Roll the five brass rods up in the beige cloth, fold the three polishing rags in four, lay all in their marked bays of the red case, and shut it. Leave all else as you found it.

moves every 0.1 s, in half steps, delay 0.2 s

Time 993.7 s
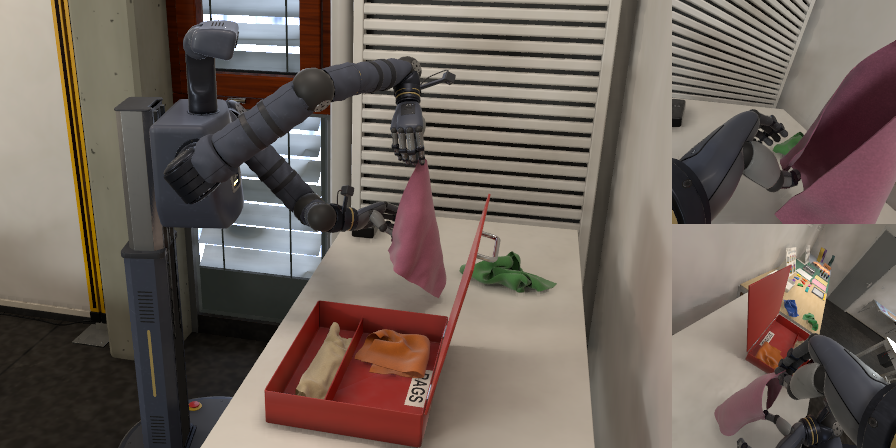C522 R548639695516598492482495402000t513548620i521553625m504554624r487551622l472552610e486592671 L543689711586543475461525411055t515488624i521418626m504418625r488418622l472415609e481701775

L499500498t500494500i500505500m500505500r500505500l500504500
L498500497t500487500i500512500m500512500r500512500l500511500
L496502493i500512500m500512500r500512500l500511500
L495502491t500489500i500513500m500512500r500512500l500511500
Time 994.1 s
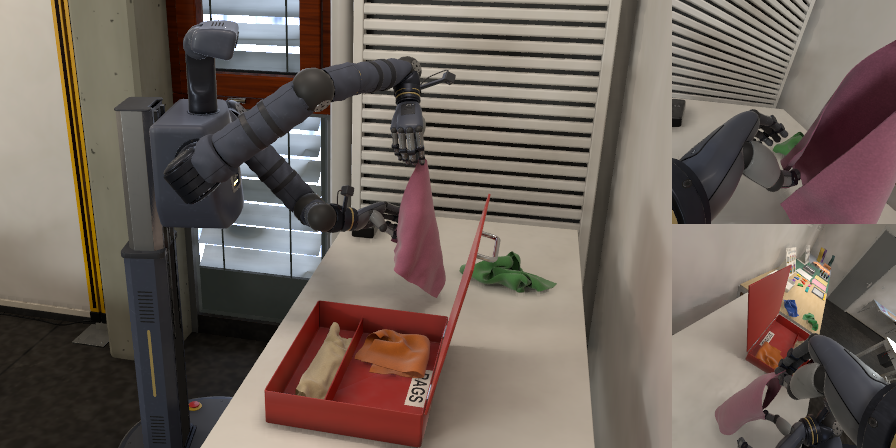C522 R548639695516598492482495402000t513548620i521553625m504554624r487551622l472552610e486592671 L543689710586543475461525411050t515486624i521420626m504420625r488420622l472418609e481701775

L494502490t500491500i500513500m500512500r500513500l500511500
L496502489t500491500i500512500m500512500r500512500l500512500e489508488
L497502490t500490500i500507500m500505500r500506500l500506500e483512487
L497502495t500497500i500504500m500504500r500504499l501505500e485512490
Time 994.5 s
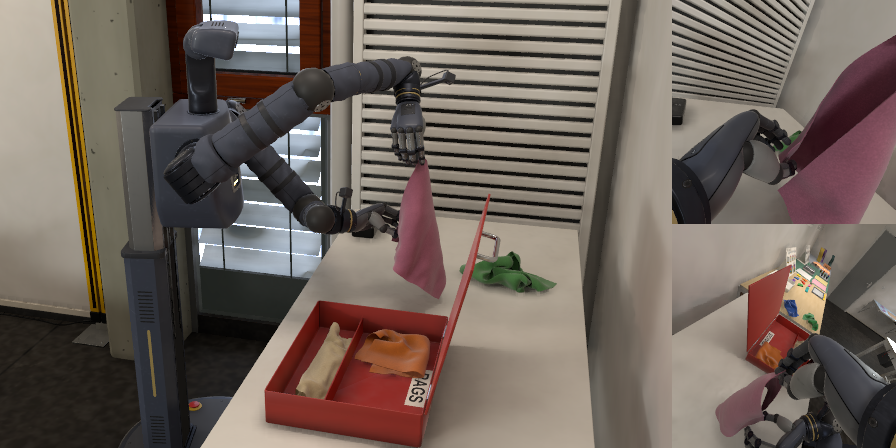C522 R548639695516598492482495402000t513548620i521553625m504554624r487551622l472552610e486592671 L542690708586543475461525411020t515472624i521437626m504436625r488436622l472433610e481701773

Lt500496500
Lt500498499i499504499r500508500l500509500
Lt501490497i499508498m500504499l500508500
Lt500499500i500499500m500501500r500499500l500500499
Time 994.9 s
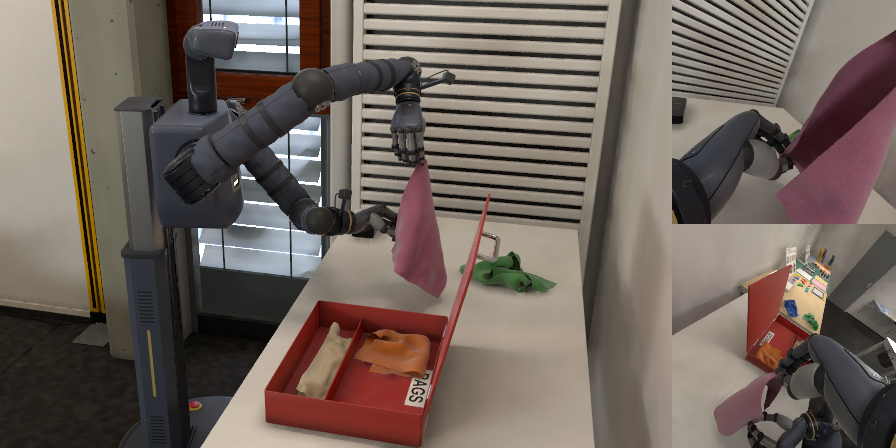C522 R548639695516598492482495402000t513548620i521553625m504554624r487551622l472552610e486592671 L542690707586544475461525411008t515466624i521443626m504442625r488442621l473439610e478704771

hold
Ll500495500
Lm500499500
hold
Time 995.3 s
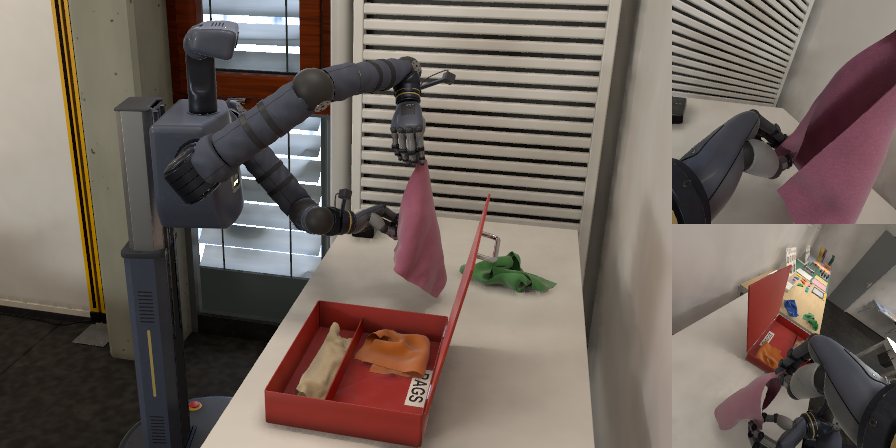C522 R548639695516598492482495402000t513548620i521553625m504554624r487551622l472552610e486592671 L542690707586543475461525411005t515463624i521443626m504443625r488443621l473442609e478704771

hold
hold
hold
Lt500495500i500506500m500505500r500505500l500506500
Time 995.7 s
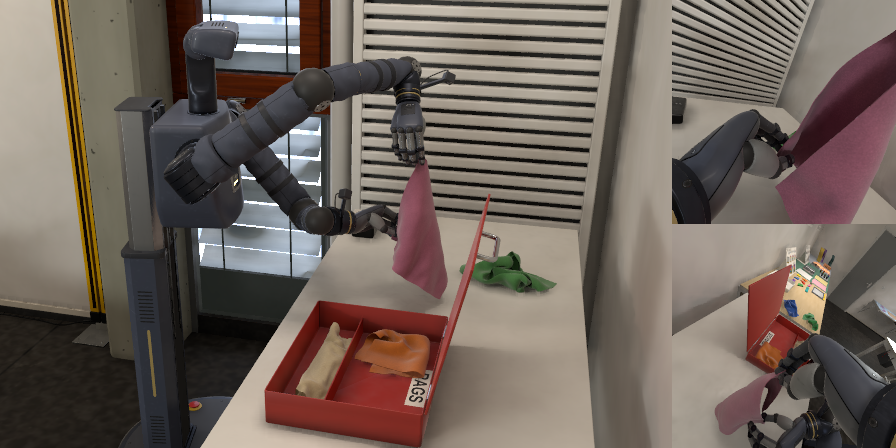C522 R548639695516598492482495402000t513548620i521553625m504554624r487551622l472552610e486592671 L542690707586543475461525411006t515464624i521442626m504443625r487442621l472440609e478704771

hold
Lt500495500i500507499m500505500r500505500l500506500
Lt500495500i500508498m500505500r500505500l500506500
Lt500493500m500506500r500505500l500505500
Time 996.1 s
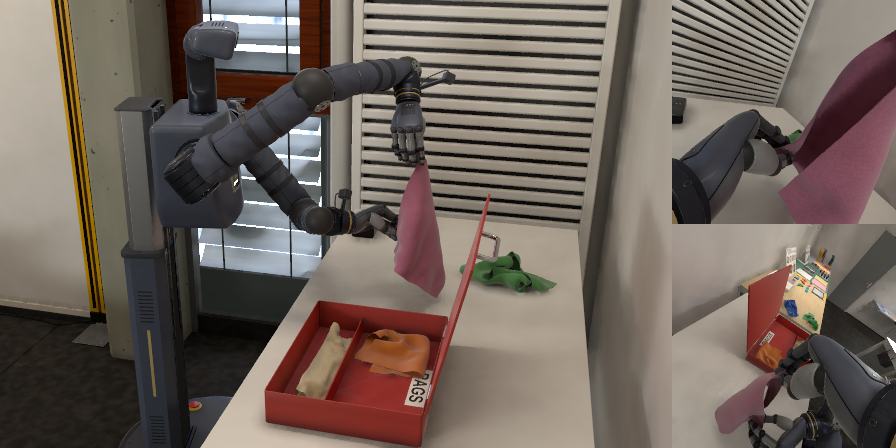C522 R548639695516598492482495402000t513548620i521553625m504554624r487551622l472552610e486592671 L542690707586543475461525411000t515461625i521446626m504447625r487447622l472445610e478704771

Lm500506499r500505500
Lt501489496i499507497m501503498
Lt502479493i498512495m501507497
Lt503472490i497516494m501509496
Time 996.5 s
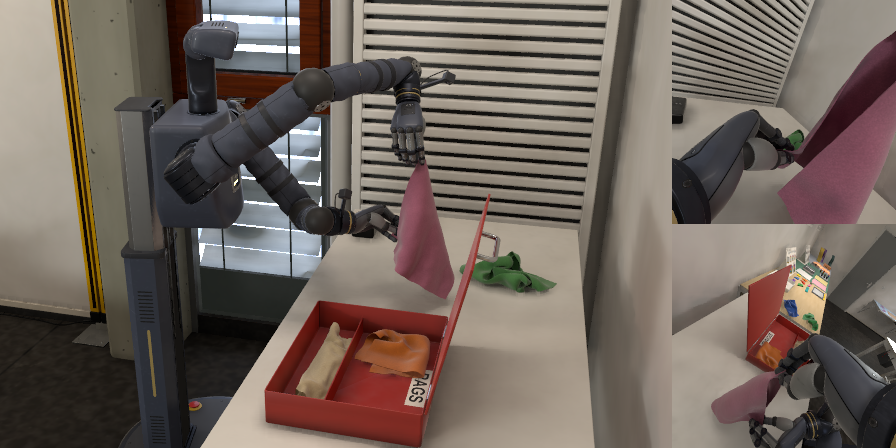C522 R548639695516598492482495402000t513548620i521553625m504554624r487551622l472552610e486592671 L542690707586543475461525411000t514461626i522448626m503450627r487452622l472451610e478704771

Lt503472490
hold
hold
hold
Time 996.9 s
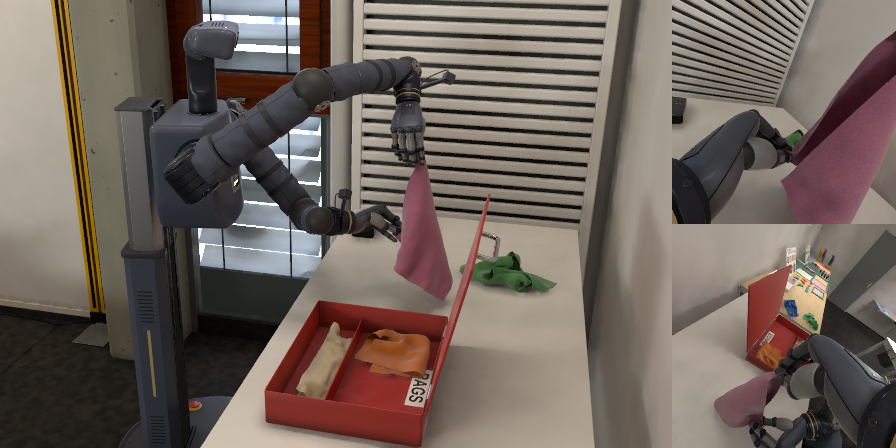C522 R548639695516598492482495402000t513548620i521553625m504554624r487551622l472552610e486592671 L542690707586543475461525411000t512459626i517447626m503450627r487453622l472451610e478704771

hold
hold
hold
hold
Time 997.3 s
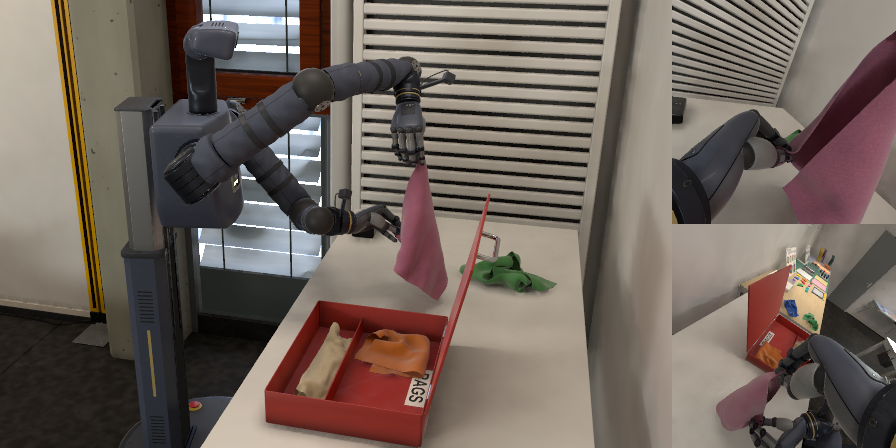C522 R548639695516598492482495402000t513548620i521553625m504554624r487551622l472552610e486592671 L542690707586543475461525411000t513459626i517447626m503451627r487453622l472451610e478704771

hold
hold
hold
hold
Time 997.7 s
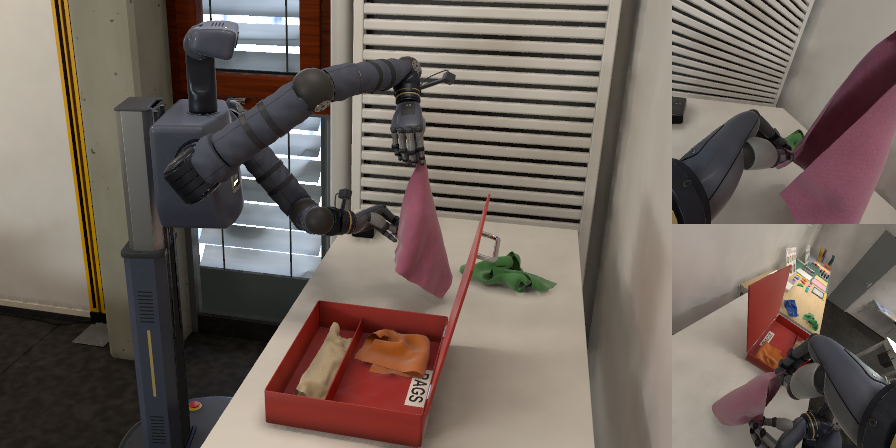C522 R548639695516598492482495402000t513548620i521553625m504554624r487551622l472552610e486592671 L542690707586544475461525411000t515459626i517447626m503452626r487453622l472451610e478704771

hold
hold
hold
hold
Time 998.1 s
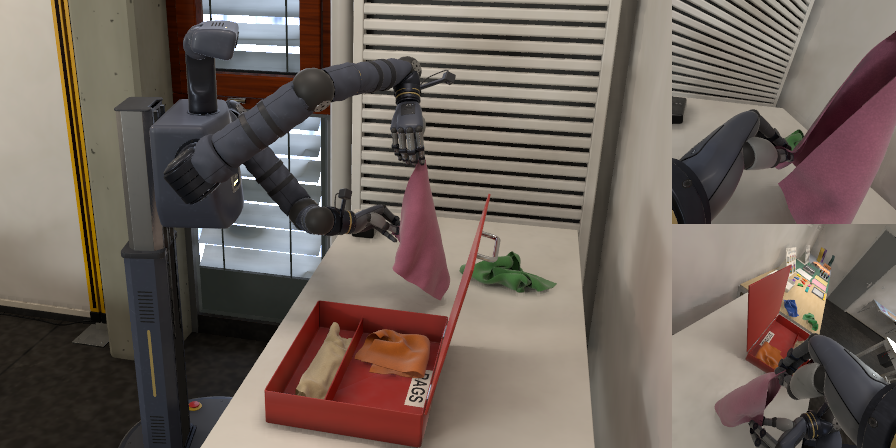C522 R548639695516598492482495402000t513548620i521553625m504554624r487551622l472552610e486592671 L542690707586544475461525411000t515459626i517447626m503452626r487453622l472451610e478704771

hold
hold
hold
hold
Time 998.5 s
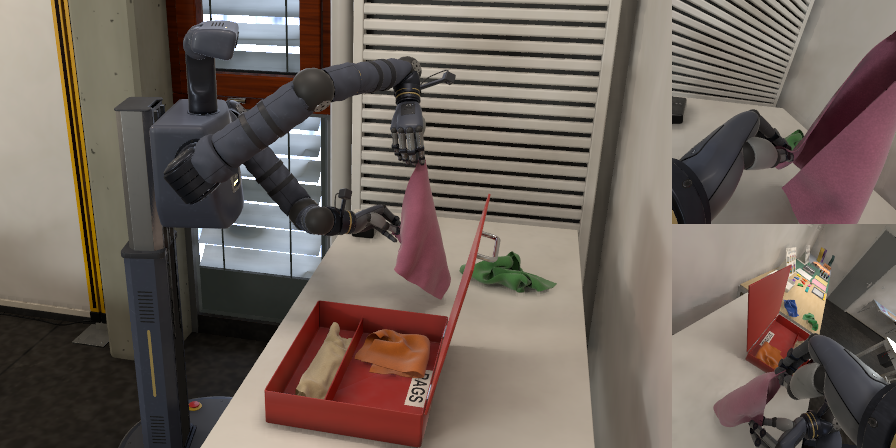C522 R548639695516598492482495402000t513548620i521553625m504554624r487551622l472552610e486592671 L542690707586543475461525411000t515459626i517447626m503452626r487453622l472451610e478704771

hold
hold
hold
hold
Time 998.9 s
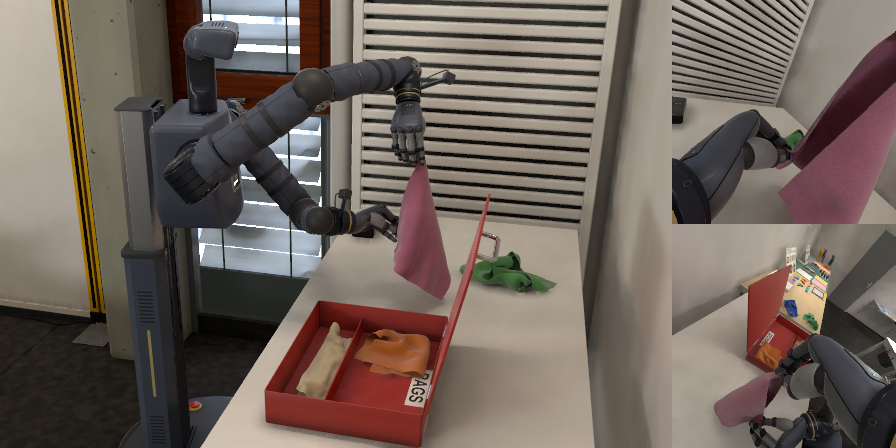C522 R548639695516598492482495402000t513548620i521553625m504554624r487551622l472552610e486592671 L542690707586543475461525411000t515459626i517447626m503452626r487453622l472451610e478704771

hold
hold
hold
hold
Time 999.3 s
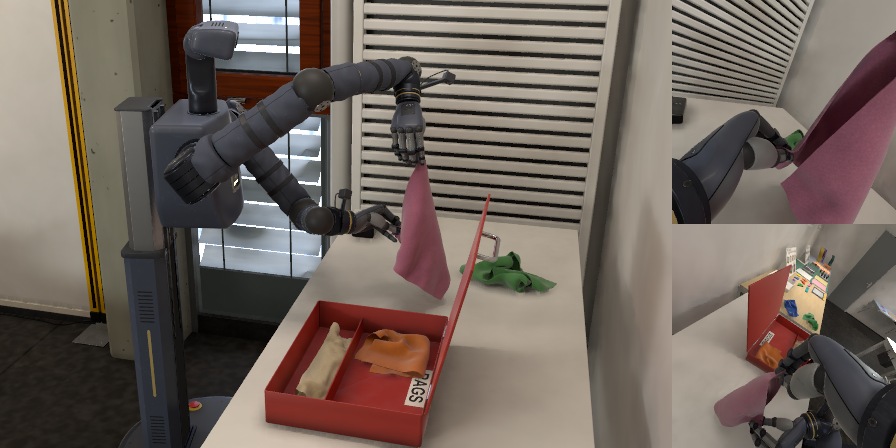C522 R548639695516598492482495402000t513548620i521553625m504554624r487551622l472552610e486592671 L542690707586543475461525411000t515459626i517447626m503452626r487453622l472451610e478704771

hold
hold
hold
hold
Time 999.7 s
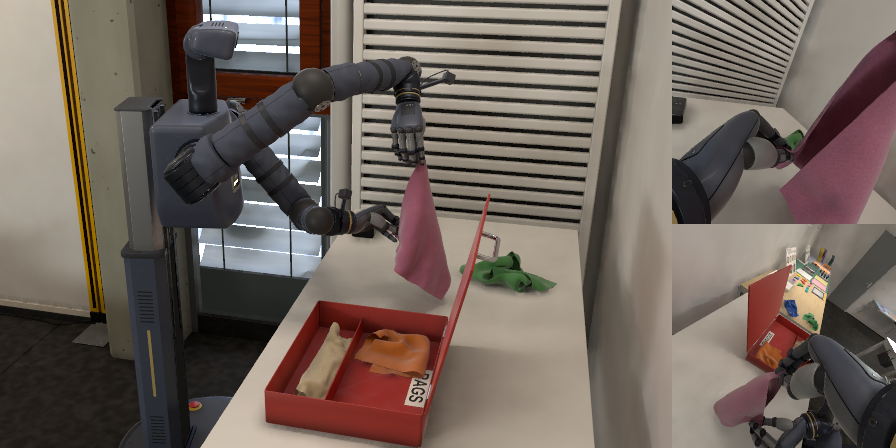C522 R548639695516598492482495402000t513548620i521553625m504554624r487551622l472552610e486592671 L542690707586543475461525411000t515459626i517447626m503452626r487453622l472451610e478704771

R497500499499494498500 L500498504501504502500
R495500499498488497500 L502494508505508504500
R493498495500482496500 L502490512508514507500
R493500495499476494500 L503488517509518508500
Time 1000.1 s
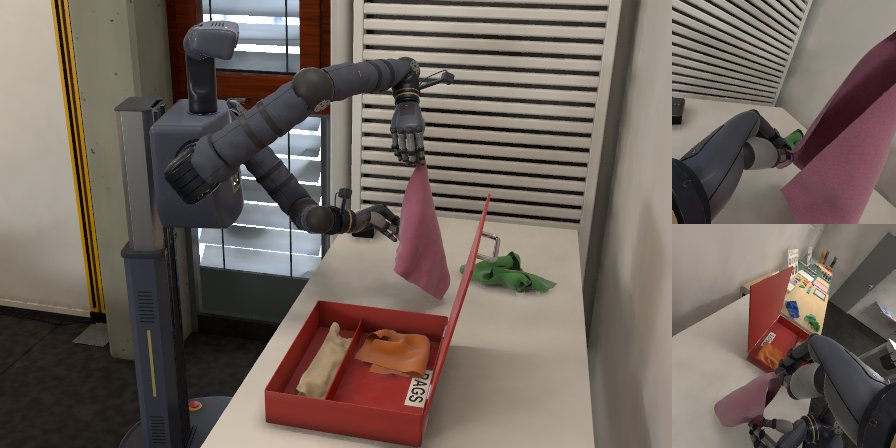C522 R548639695517598492485494401000t513548620i521553625m504554624r487551622l472552610e485592670 L542690708585545473459526412000t515459626i517447626m503452626r487453622l472451610e478704772

R490500494499474494500 L504486519510518510500
R488500495499472494500 L504484519512518509500
R490498494499472494500 L504484519512520509500
R490498494499474494500 L504484519510520510500
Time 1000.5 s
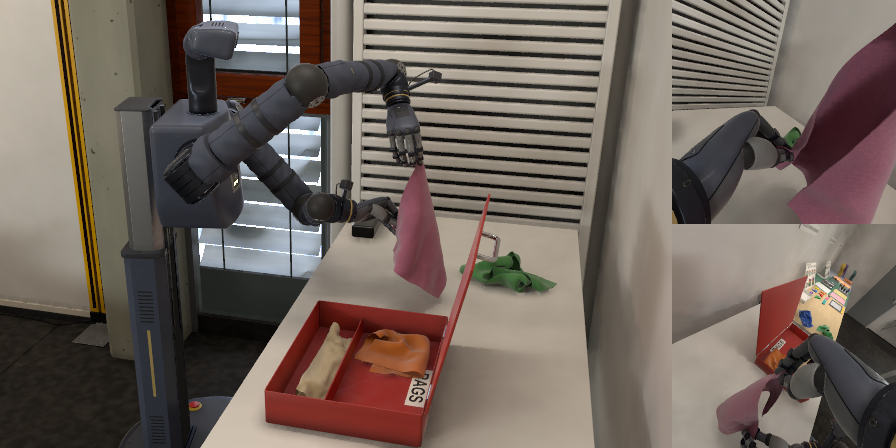C522 R546639694522597494503494400000t513548620i521553625m504554624r487551622l472552610e483588663 L543688711578552467447529420000t515459626i517447626m503452626r487453622l472451610e480703779

R490500494499474494500 L505482520509518508500e516482539
R490500494499474494500 L504482519511518507500
R489500493499474494500e478486462 L504482519512518509500
R489500493499474494500 L504480519510518510500
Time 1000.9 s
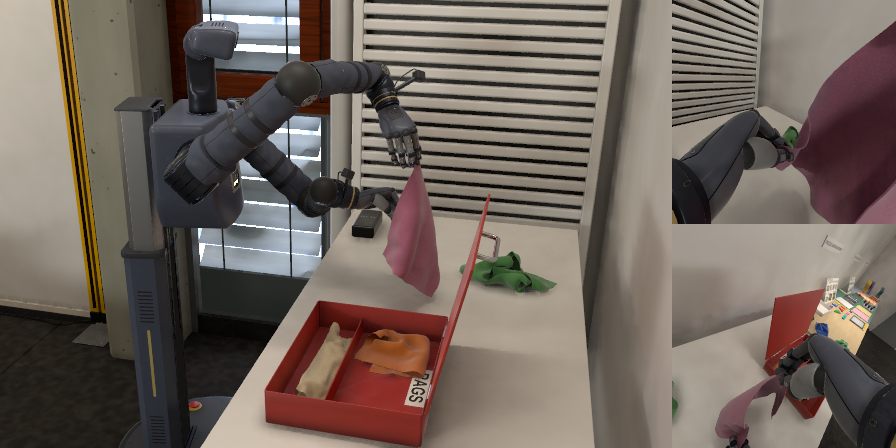C522 R544639693528596499523492403000t513548620i521553625m504554624r487551622l472552610e479585655 L543684715569560461434531432000t515459626i517447626m503452626r487453622l472451610e482700787

R487500494500474493500 L504478519511520507500
R487500494502474492500 L504480519513522506500
R488500491503474494500 L505478520515522505500
R488502491503474494500 L503476521516522507500
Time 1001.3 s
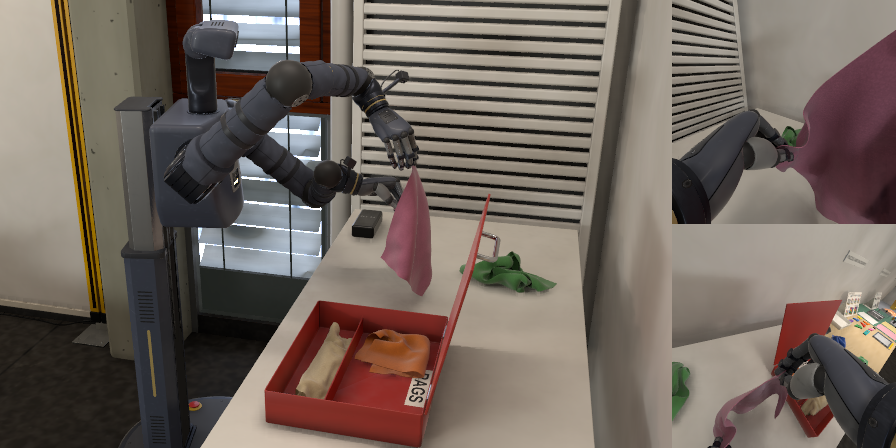C522 R542639692533594505542490410000t512549620i521552625m504554624r487551622l472552610e474583646 L544680719559568457423532445000t515459626i517447626m503452626r487453622l472451610e485696795

R488502491503474494500 L503474521516522507500
R485504490503474494500 L503472521515524505500
R485504490503474494500 L503470521515524505500
R486504492503474494500e472512451 L501470522515522505500e513462539
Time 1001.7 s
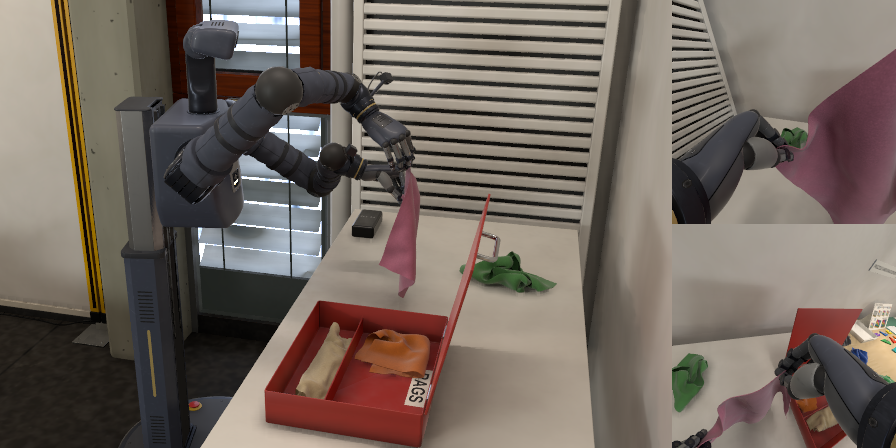C522 R540639690536592514559489420000t512549620i521552624m504554624r487551622l472552610e470585635 L544675724548576456413534464000t515459626i517447626m503452626r487453622l472451610e488690803

R488506491503474494500 L500470521515522505500e512460537
R488506491503474494500 L502472520515522505500
R488508491503474494500 L501474518515524505500
R488510491503474494500 L501476518513524506500
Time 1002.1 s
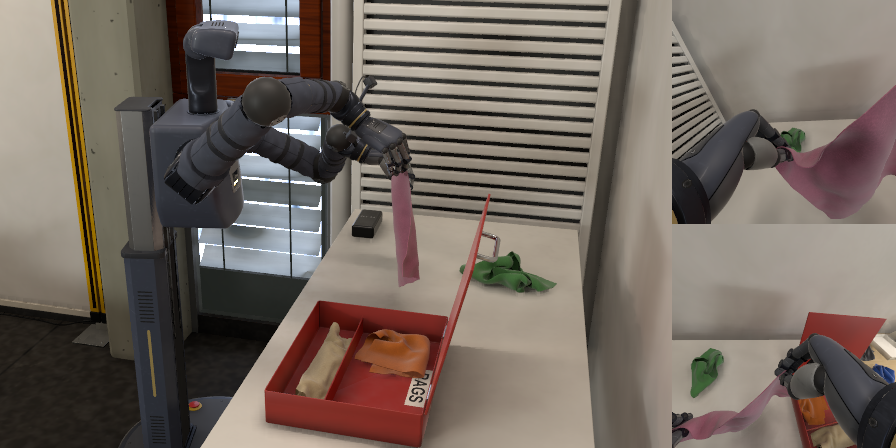C522 R537640688537590523573488433000t512549620i521552624m504555624r487551622l472552610e465588625 L544669728537583458407533483000t515459626i517447626m503452626r487453622l472451610e490682811

R488508491503474494500 L500476516513522506500
R487508494505474493500 L501478513515522505500
R488512495505476493500 L500480512517522502500
R490516494506478494500 L500480512515522498500
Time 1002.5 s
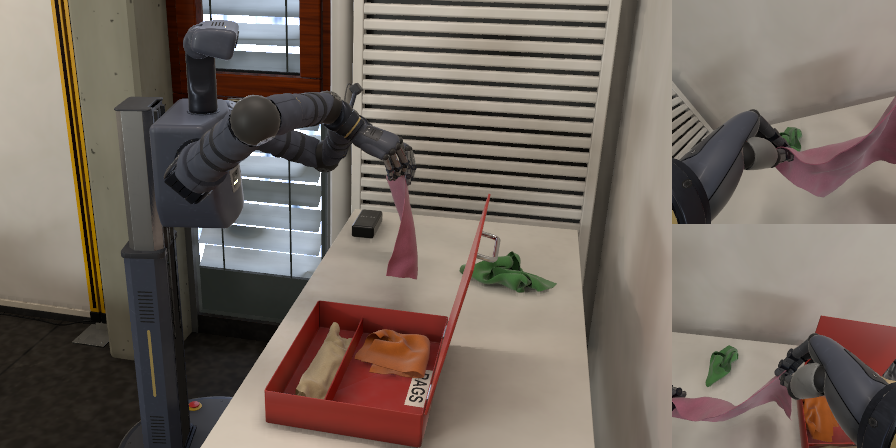C522 R534642687536588533584485448000t512549620i521551624m504555625r487551622l472552610e460594614 L544664732526589462404529503000t515458626i517447626m503452626r487453622l472451610e491675817

R490522494504478495500 L499480510515522498500
R491526496504478495500e479534468 L497482511518522499500
R491530496506480494500e479534471 L499484510518522499500
R491532496506480494500 L498486508515522498500
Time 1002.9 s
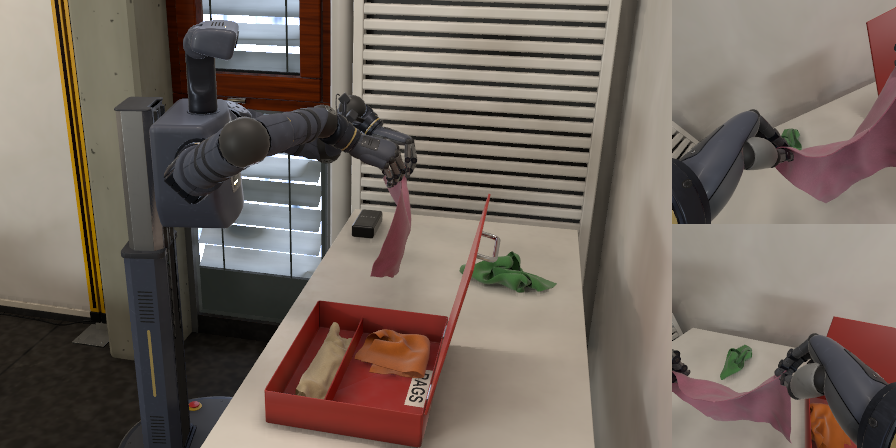C522 R531646686533585542591483463000t512549620i521551624m504555625r487551622l472552610e455602605 L543660735521593469407528523000t515459626i517447626m503452626r487453622l472451610e493669820

R491536496507478496500 L496488505515522498500
R491542496507480496500 L496494505515522498500
R493550495502486496500 L498514504511514499500
R494554497502494499500 L498532504504506500500
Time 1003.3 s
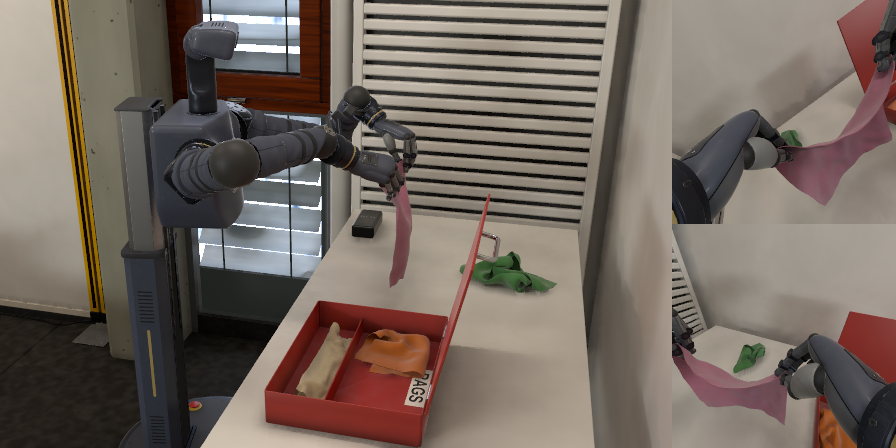C522 R529654686528581551595481477000t512549620i521551624m504555625r487551622l472552610e451611599 L543658737518596478413525542000t515459626i517447626m503452626r487453622l472451610e494664821

R496548500 L496540505
R498538501 L497536502
R498520501 L498522501
Re500496500
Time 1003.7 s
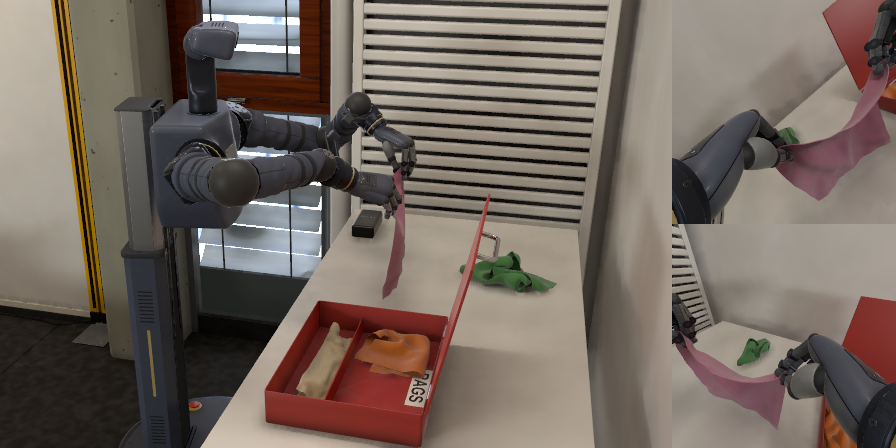C522 R528665685527581553596480481000t512549620i521551624m504555625r487551622l472552610e451619596 L542664738517597481415524547000t515459626i517447626m503452626r487453622l472451610e492666823

hold
hold
R500500500
hold
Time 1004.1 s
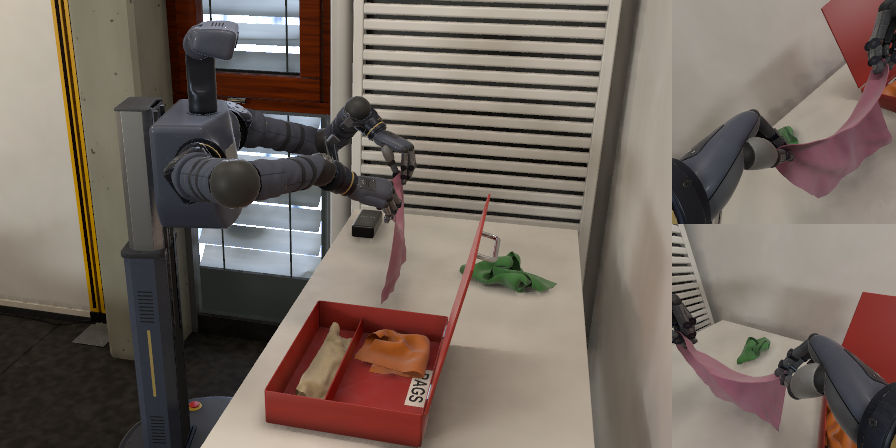C522 R528666685527581553596480481000t512549620i521551624m504555625r487551622l472552610e451619596 L542666737517597481415524547000t515459626i517447626m503452626r487453622l472451610e491667824

hold
hold
hold
hold
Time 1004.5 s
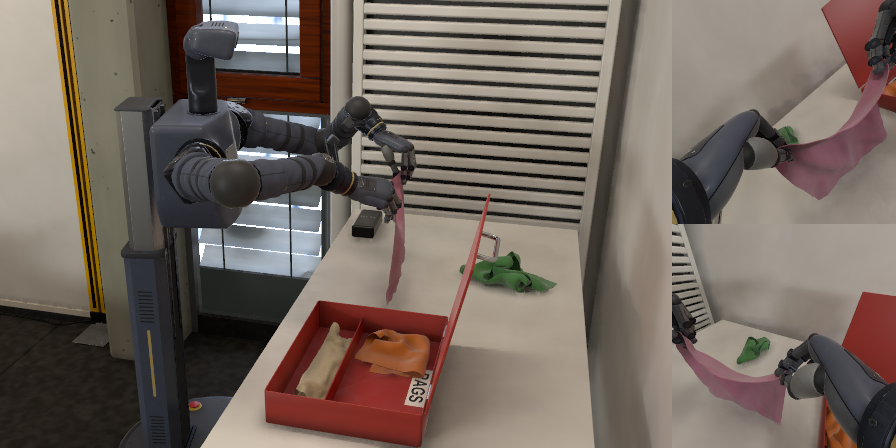C522 R528666685527581553596480481000t512549620i521551624m504555625r487551622l472552610e451619596 L542666738517597481415524547000t515459626i517447626m503452626r487453622l472451610e491667824

hold
hold
hold
hold
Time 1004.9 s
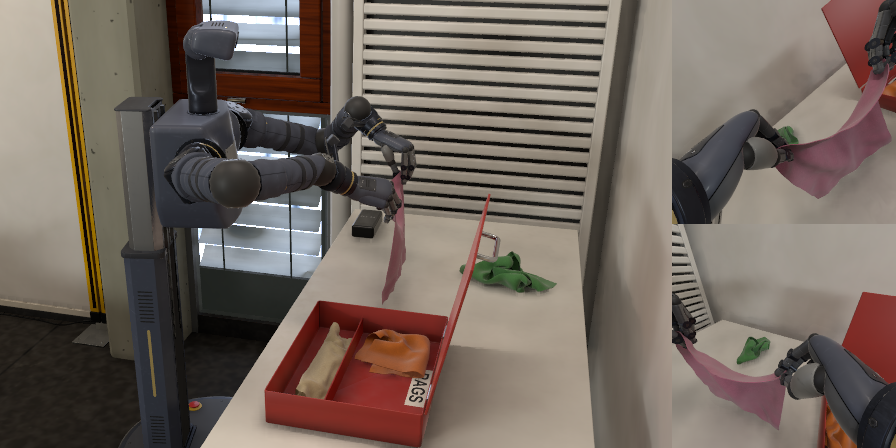C522 R528666685527581553596480481000t512549620i521551624m504555625r487551622l472552610e451619596 L542666738517597481415524547000t515459626i517447626m503452626r487453622l472451610e491667824

hold
hold
hold
hold
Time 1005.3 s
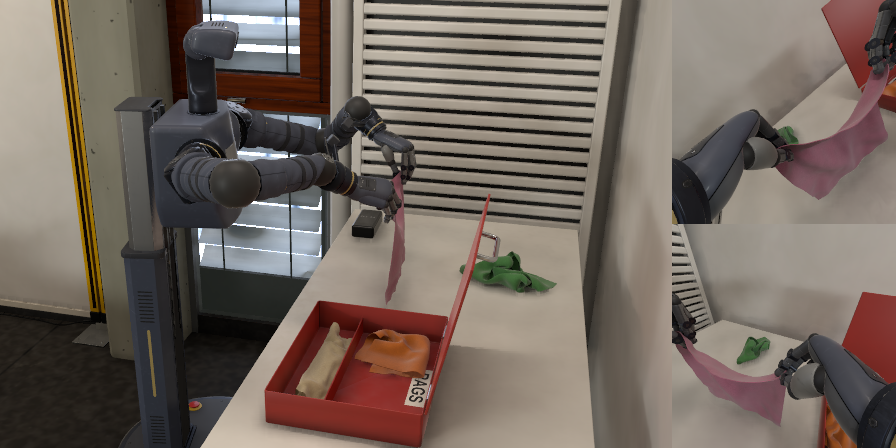C522 R528666685527581553596480481000t512549620i521551624m504555625r487551622l472552610e451619596 L542666738517597481415524547000t515459626i517447626m503452626r487453622l472451610e491667824

hold
hold
hold
hold
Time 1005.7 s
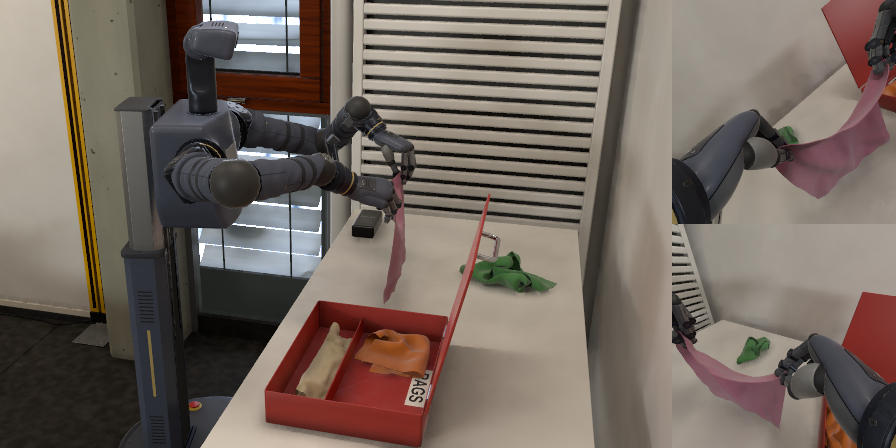C522 R528666685527581553596480481000t512549620i521551624m504555625r487551622l472552610e451619596 L542666738517597481415524547000t515459626i517447626m503452626r487453622l472451610e491667824

R488502495498498501500 L488502500501500502500
R477504492 L479504500
R472508488497498502500 L474510499502498503500
R472516488495498503500 L476516498502498503500
R484526493497498502500 L487524498502498503500e494504506
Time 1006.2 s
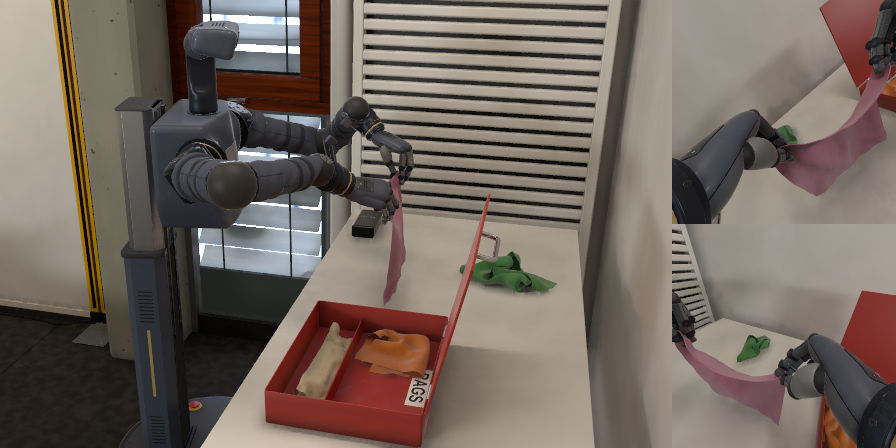C522 R526667685526581552596481482000t512549620i521551624m504555625r487551622l472552610e449620595 L540667738516597481415523547000t515459626i517447626m503452626r487453622l472451610e491668824

R498532497498498504500t505508497 L500532500
R511530496 L511532499
R520528495 L520528495
R528524493i499493497 L527522491
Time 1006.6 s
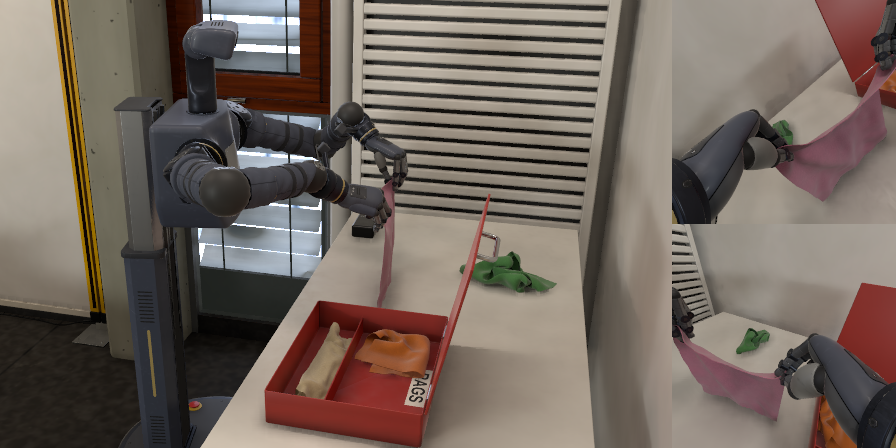C522 R522672683524583551597482484000t512549620i521551624m504555625r487551622l472552610e447623593 L537672737514597482413521546000t515459626i517447626m503452626r487453622l472451610e489669825

R533520490t505508497 L532520491
R532522491501500497500e516502507 L532522491
R530524492r500499500 L530524492499500498500
R528524493499502498500 L528526493
